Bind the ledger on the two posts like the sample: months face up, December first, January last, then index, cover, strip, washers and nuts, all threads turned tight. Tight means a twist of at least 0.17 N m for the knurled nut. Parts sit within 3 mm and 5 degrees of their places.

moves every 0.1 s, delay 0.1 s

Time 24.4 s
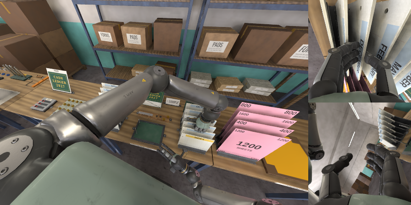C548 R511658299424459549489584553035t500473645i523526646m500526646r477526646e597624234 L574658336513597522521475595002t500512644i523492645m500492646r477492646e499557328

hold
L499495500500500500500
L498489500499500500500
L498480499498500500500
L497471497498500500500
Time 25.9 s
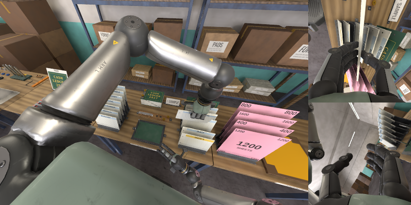C548 R511658299423459549489584553035t500473645i523526646m500526646r477526646e597624234 L559621336512597521521476595000t500509643i523491646m500491647r477492647e483524333

hold
hold
R499499499 L494496500498499499500
L488494502495497499500
L480492504490495499500t500482491i500514493m500516492r500515492
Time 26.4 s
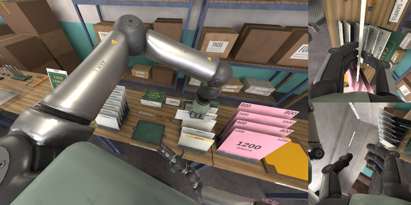C548 R511659299424459549489584553035t500473645i523526646m500526646r477526646e596624234 L558621336512597519520479596000t500509643i523491646m500491647r477492647e481524333

L473490506486493498500
L469488507484492498500
L467487507483492498500
L466487507483492498500
L467487507483492498500
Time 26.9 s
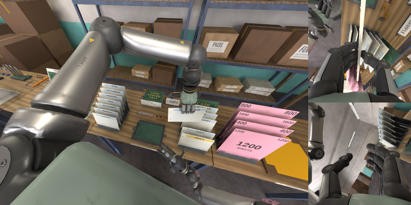C548 R512659299423459549489584553035t500473645i523526646m500526646r477526646e597624233 L543616339515599494507505600000t500509643i523491646m500492647r477492646e463526340

L468488507483492498500
L468488507483492498500e466507503
L467492504483492498500e467507501
L466496501483492498500t500483492i500515493m500517492
L465503494483492498500
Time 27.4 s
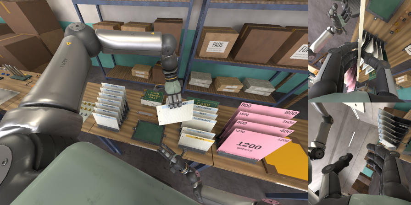C548 R512658299423459549489584553035t500473645i523526646m500526646r477526646e597624233 L526610342521592466493536593000t500509643i523491646m500492647r477492646e442529342

L463510489482492498500
L463515485483492498500
L462517483483492498500
L461519482483492498500
L463518482483493498500
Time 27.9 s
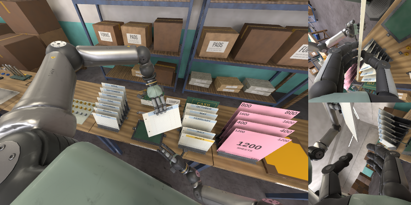C548 R512658299423459549489584553035t500473645i523526646m500526646r477526646e597624233 L506617336532576443481564574000t500510644i523492646m500492647r477492646e420542340

L466516483484493499500
L471514486487494499500
L480510490491496499500
L489505493494497499500m500517491
L496501496
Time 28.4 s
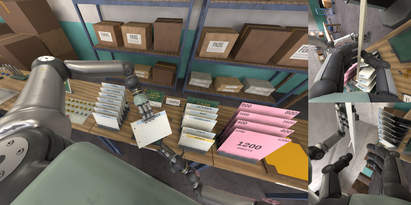C548 R512658299423459549489584553035t500473645i523526646m500526646r477526646e598624233 L491624329540560431476580555000t500510644i523492646m500492647r477492646e405551334

hold
hold
hold
hold
R501500498 L502499498
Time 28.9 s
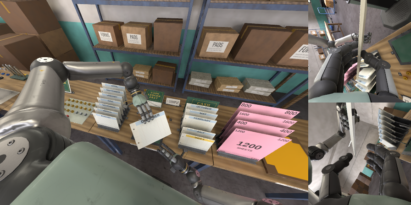C548 R512658299423459549489584553035t500473645i523526646m500526646r477526646e597624233 L490625329541559430475581554000t500510644i523492646m500492647r477492646e403552334

L503499498
L502499498
Lt500484493i500515492m500518490
hold
R500498499
R497493504
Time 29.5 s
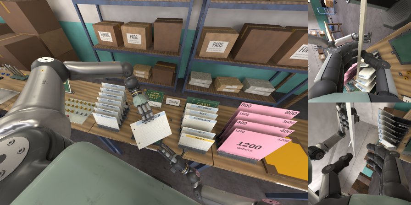C548 R512658299423459549489584553035t500473645i523526646m500526646r477526646e597624233 L491625328541559430476581554000t500510644i523492646m500492647r477492646e404552334

R494486510499500499500
R490477518498500499500
R488470524497500499500
R487469523e509481525
R490470520
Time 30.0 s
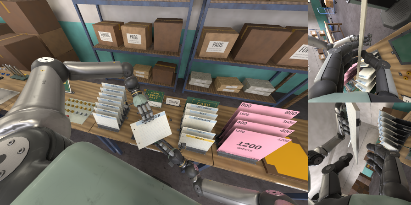C548 R508649307423461551490586550035t500473645i523526646m500526646r477526646e602619240 L491625328541559430475581554000t500510644i523492646m500493646r477492646e404552334

R494478511
R498485504
R500493499
R501497499
hold
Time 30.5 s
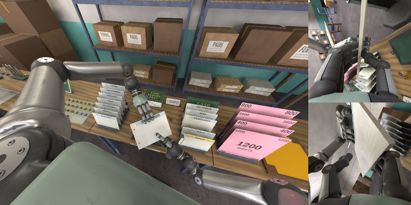C548 R505639313423461551490586550035t500473645i523526646m500526646r477526646e605613247 L491625328541559430476581554000t500510644i523492645m500493646r477492646e404552334

hold
Rt500506500i500499500m500499500r500499500
Rt500517498
Rt500524491
Rt500524490
Rt500522489
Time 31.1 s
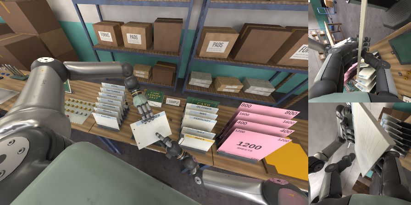C548 R505639313423461551490586550023t500485643i523525646m500525646r477525646e604613247 L491625328541559430476581554000t500510644i523492645m500493646r477492646e404552334

Rt500518490
Rt500516491
Rt500515492
Rt500513494
Rt500512496i500499500m500498500r500497500
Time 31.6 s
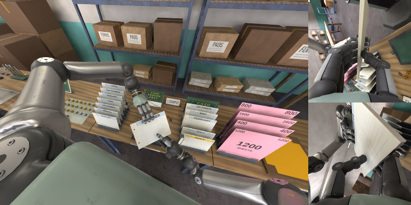C548 R505639313423461551490586550000t500509631i523525647m500526647r477526647e604613247 L491625328541559430475581554000t500510644i523492646m500493646r477493646e404552334

Rt500512496i500497500m500496500r500493500
Rt500514489i500495500m500492499r500489499
Rt500513489i500491499m500488497r500485497 Lt500488495i500511495m500514493r500510496
R500501498t500507494i500487498m500485497 L501499497t500496499i500504499m500505498r500503499
R501502497 L502500496t500500499i500499500m500499500r500499500
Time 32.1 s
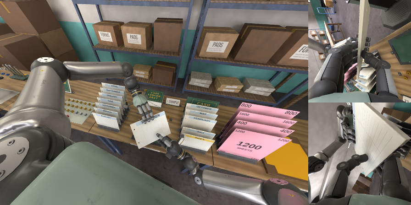C548 R505639313423461551490586551000t500511634i523528647m500529648r477530648e604613247 L490625328541559431475580554000t500511644i523493645m500493646r477493646e404552334

R501503496 L503502494t500500499
R501503495 L503503494i500499500m500499500r500498500
R502505494 L501501497t500500499i500499500m500499500
R502507493 L499496501t500502500i500497500m500497500r500496500
R502508495497501499500 L494490507502501500500t500506500i500493500m500491500r500492500
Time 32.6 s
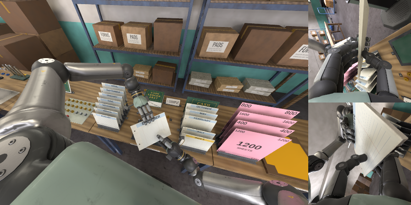C548 R506641312423461551490586550000t500510635i523526648m500526648r477527648e604614245 L491626327541559430476581554004t500514644i523491646m500492647r477491646e403553334

R500509498495504499500 L488487513504501500500t500508500i500492500m500491500r500492500e500485500
R496509504492507499500 L480491516508502499500t500507500e495486496
R492509509488509499500 L473496517512504499500t500503500e491488494
R490508513486511499500 L468501517516504499500t500500501e485490489
R490508514486512499500 L467504518518505499500r500499500
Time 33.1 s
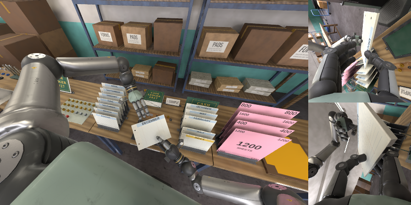C548 R504647313428469562495592540000t500508635i523526648m500526648r477526648e603616243 L482622335539566436479574564021t500522644i523483646m500483646r477483646e400547332

R489508515486512499500 L465506518518505498500
R490509515485512498500 L465506518518505498500t500499500i500499501
R490508515485512498500 L466505518518505499500
R490508515485512499500 L466505518519505499500
R490508515485511499500e484508506 L466506517519505499500
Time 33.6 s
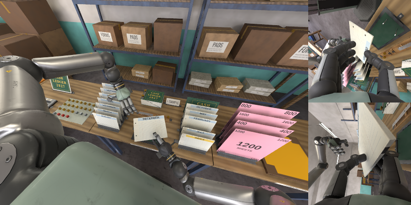C548 R499653323444491582504599514000t500509636i523526648m500526648r477526648e598620242 L464626347537583458487550586021t500520645i523482647m500482647r477482646e388546322

R489507516486512499500e482508508 L465506518518505499500
R489508515486512499500 L465506518518506499500
R490508515485512499500 L465506518518506499500
R491508515486511499500 L465507518517505501500
R492510512488509499500 L466507518516505503500
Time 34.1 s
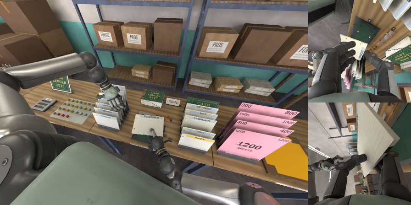C548 R494658332464516592505599485000t500509635i523526648m500526648r477526648e588625245 L444630358537592484498518598021t500520645i523481647m500482647r477482646e377550309

R495511508492507499500 L471506516512505505500
R497512504496504499500 L478504512509504506500
R500510501 L489502506
R501506499 L497500500
R500502498
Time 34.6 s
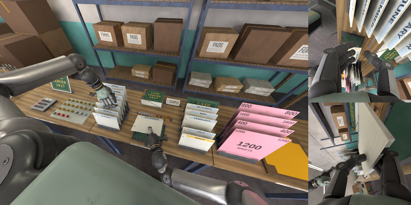C548 R492665337474529592505596472000t500508636i523526648m500526648r477526648e579628246 L430634367530595500505498600021t500520645i523481647m500482647r477482646e373552303

R500500498
hold
hold
R501501499 L495500502503501502500
R501503499502501500500 L487501507505503504500
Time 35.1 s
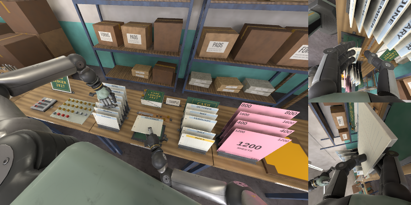C548 R491666337474529592505596472000t500509635i523526648m500526648r477526648e579628246 L430634367530595500505498600021t500520645i523481647m500482647r477482646e373552303

R501505498504501500500 L476503512508504506500
R500506498506501500500 L467505517511505508500
R501507499506502499500 L464506519513506509500
R501507499506502499500 L467506519512506508500
R501507498505501500500 L474507514509504507500
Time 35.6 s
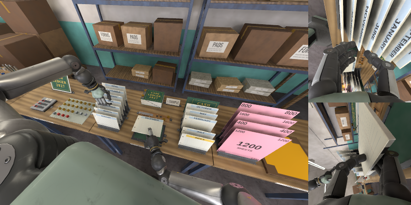C548 R492669337476522595505597478000t500508636i523526648m500526648r477526648e575630245 L416636375519597514515483597021t500520645i523481647m500482647r477482646e371554299

R501505498504501500500 L483507508507503505500
R502504499 L492504504
R501502499502500500500 L497502501502500501500
R501500498
R501499498500500500500
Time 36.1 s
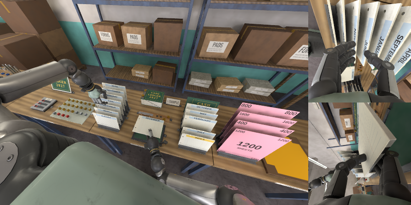C548 R492673337478516596505599484000t500509636i523526648m500526648r477526648e571631243 L407640381513596523521474594021t500520645i523481647m500482647r477482646e370554297

hold
hold
R500500499 L501504499
R500500500500500500500 L501511499
R500501500499500499500 L500518500
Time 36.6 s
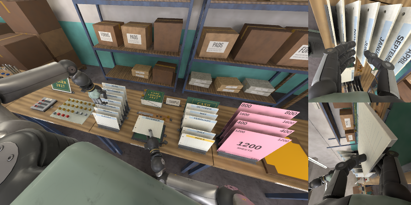C548 R492673337478517596505599484000t500508636i523526648m500526648r477526648e571631243 L407641381513596524521474594021t500520645i523481647m500482647r477482646e370555297

R500502500 L500523500
R500503500 L500523499
R501504499 L500521498
R501503498 L500518496
R500502498 L500515496
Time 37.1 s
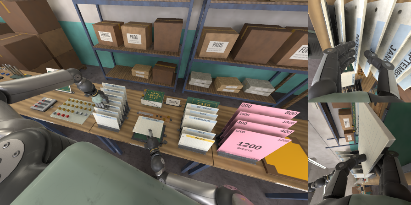C548 R492675338478518596506598483000t500508636i523526648m500526648r477526648e571631243 L407653381513596523521474594021t500520645i523481647m500482647r477482646e371555300

L500509497
R501500499 L500503498
hold
hold
Li500496501
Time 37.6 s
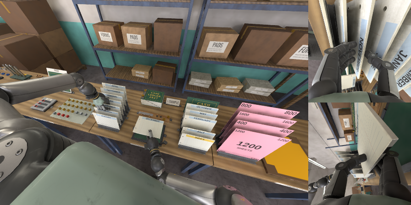C548 R492676338478518596506598483000t500509635i523526648m500526648r477526648e570632243 L406657381513596524521474594020t500520645i523485646m500482646r477482646e371555301

Li500495501
Lt500498500i500499501m500501501r500501501
R500503499 Lt500495500i500503501m500504501r500504501
R500508499500500500500 Lt500495500m500504500
R500513498 Lt500495500i500504501m500506500r500506500
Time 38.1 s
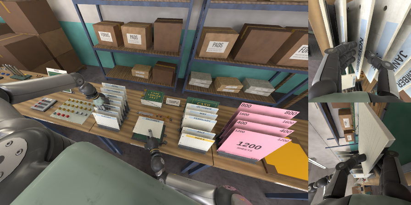C548 R492676338478518596506598483000t500508636i523526648m500525648r477526648e569632243 L406657380512596524521474594017t500519645i523486646m500484647r477483647e371555301

R500517498 Lt500495500i500504501m500506500r500506500
R500519498499500500500 Lt500495500i500505500r500506500
R500518499 Lt500497500i500501500m500506500r500506500
R501518499 Lt500500499m500501499r500506499
R501515499 Lt500493497i500504498m500504498r500503498
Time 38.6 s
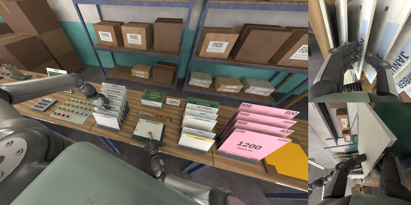C548 R492686338478519596506598482000t500509636i523526648m500526648r477526648e565633241 L406657380513596524521474594006t500514646i523490647m500490647r477490647e371555301

R500508499 Lt500483492i500510496m500508496r500508496
Rt500502496i500498498m500499498r500499498 Lt500474487i500514494m500513495r500512494
Rt500500498i500499498m500500498r500499498 Lt500474486i500514494m500514494r500514494
Rt500499498i500500498m500502498r500500498
Rt500498499i500498498m500502498r500499498 Li500514494r500514494
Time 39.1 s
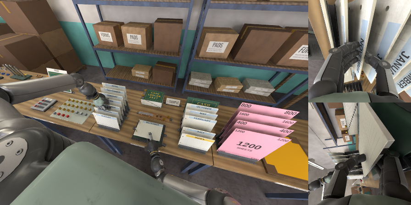C548 R492689339478520595506598481001t500507635i523526647m500525647r477525647e562633241 L406658380513596523521474594003t500512645i523492646m500492646r477491647e372555301

Ri500496498r500499498
Rt500477510i500498500m500497500r500498500 L501497499r500513494
Rt500441513i500494499m500493499r500494499 L501494499500500500500
R502505497t500449511i500491499m500490498r500491499 L501488499499500500500
Rt500482503i500495501m500496500r500496501 L501479499498500500500
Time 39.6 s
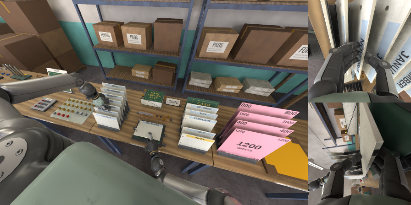C548 R492690339478521595506598480017t500488644i523523646m500522646r477522646e563633242 L406657380512597523521475595002t500512645i523492646m500492646r477492647e372555301

R501503498t500509496i500501502m500503501r500503502 L502471497498500499500
R501502496502500500500t500513496i500508502m500510502r500509502 L505464493497500496500
R500502491i500508501m500511501r500510501 L509460489497500494500
R499503480t500502498m500511500r500510500 L517461487497500493500
R498504468i500506500m500510500 L527463486498500492500
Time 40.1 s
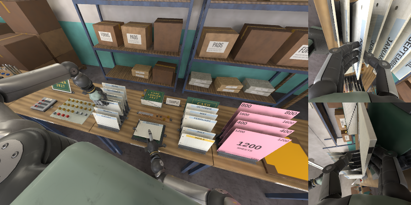C548 R492690337477520595506598481031t500472646i523521647m500521647r477523647e562634240 L409641378517597518520479596001t500511644i523492646m500492647r477492647e370554298

R499504462i500506499m500509500 L534470486498500492500
R499503463i500506499 L535476488498500493500t500479488i500515493m500514493r500514493
R499502469r500499500 L526483492498501495500
R499500477i500503500m500498500 L516490495499501497500
R499499488i500499500m500496500r500497500 L506496497499500498500
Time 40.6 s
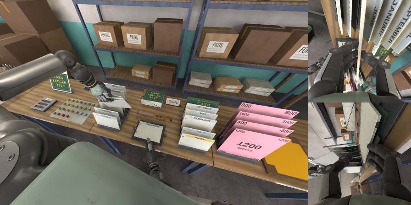C548 R490691321477520595507598481040t500473645i523528646m500530647r477529647e564636232 L424627372529595514518480596000t500509643i523491647m500491647r477492647e369553297

R499499495i500497500
Rm500497500
hold
R502499498 L503498498t500480490m500515493
R503497497502498500500e504498505 L510498496499499498500
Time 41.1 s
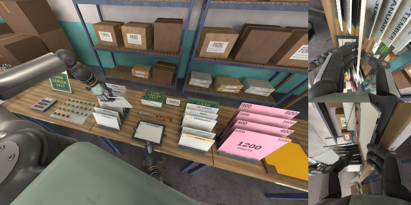C548 R490691318477519595507598482036t500472645i523526646m500526647r477526647e564637230 L426626372531594513517481597000t500509643i523491647m500491647r477492647e370553297

R505494496504496500500 L519497494497498496500
R508490495506494501500 L532496491494497494500
R510486493508492501500 L543495489492496492500
R512484492510491501500 L550495487490496491500
R512484491511491501500 L551495486489496490500
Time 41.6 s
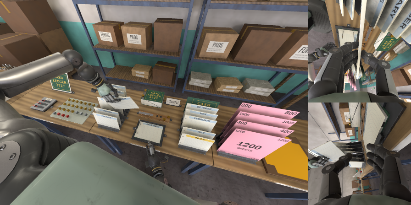C548 R493687316469511594507599491036t500472645i523526646m500526647r477526647e572635232 L439625368538592507512488599000t500509643i523492647m500492647r477492647e372552302

R511483491511490501500 L547496485489495492500
R511483492511490501500 L542497483488495494500e512494517
R512483492511490501500e518494501 L533497481486495498500e514492519
R512483492512490501500e519495498 L527497479484496501500e517493521
R512484491512490501500 L522499478482496503500e518495522
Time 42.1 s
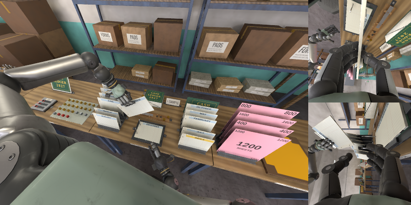C548 R498678312452493588505599511036t500472645i523526646m500526647r477526647e582632233 L463624360549587490502510599000t500509643i523492647m500492647r477492647e378550311

R512483492511490501500 L520499479482496504500
R512483493511490501500 L519500478482496504500
R511483492511490501500 L520500477482496504500t500481490i500516492m500515492r500515493
R511483492511490501500e512494502 L520500478483496504500
R512483492511490500500e513494499 L519499478483497504500
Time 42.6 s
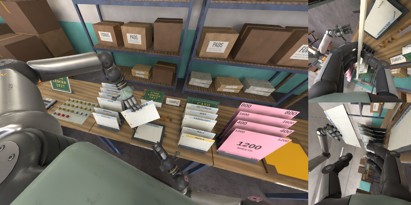C548 R503668308437475574500595532036t500472645i523526646m500526647r477526647e590628235 L474624348545582465493542590000t500509643i523492647m500492647r477492647e388548322

R512483492511490501500 L519500477482497504500
R511484492511491501500 L520500477482496504500
R509485493510492501500 L519501478482496504500
R508487494508492501500 L518501478483496504500
R506491496505495500500 L517500480484497504500
